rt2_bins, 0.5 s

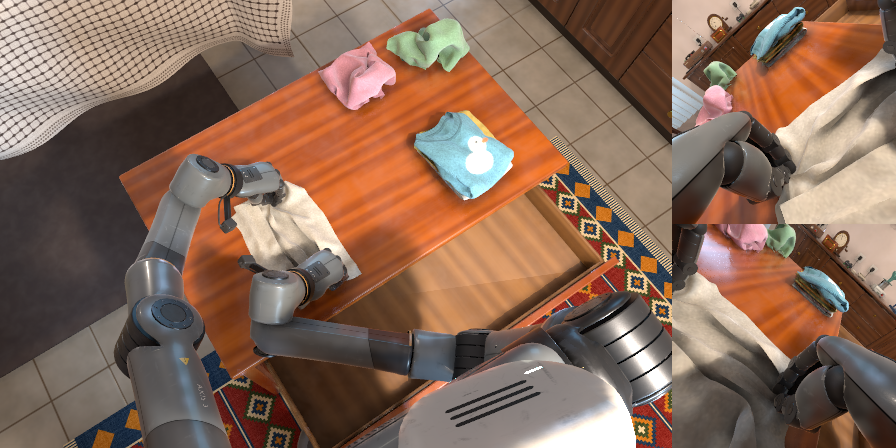R 419 -38 776, 1 -1 -100, 19 -98 1, 0, tips 17 45 120, 24 56 124, 6 56 123, -13 52 121. L 616 -24 777, 0 0 -100, -4 100 0, 0, tips 16 -52 119, 24 -55 124, 6 -52 123, -13 -50 121. Base. Camera 143 73 1834, 32 -17 -93, -50 -87 -1

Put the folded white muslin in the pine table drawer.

0 128 128 132 128 129 128 255 128 129 127 128 127 128 128 127 128 128 128 128 128 127 144 128 127 128 255 128 128 128 128 128 128 128 128 128 128 128 128 128 128 128
